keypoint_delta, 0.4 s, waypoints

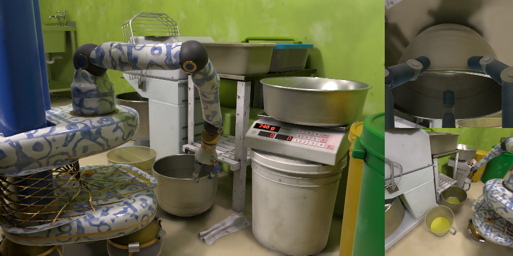R 42 546 1259, -15 94 31, -99 -17 2, 56, tips 0 -36 147, 31 18 147, -32 18 147. Camera 769, 0 26 96, 100 -1 0

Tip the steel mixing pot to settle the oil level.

R496547507488499493518505493t500508500i492495500m506497500
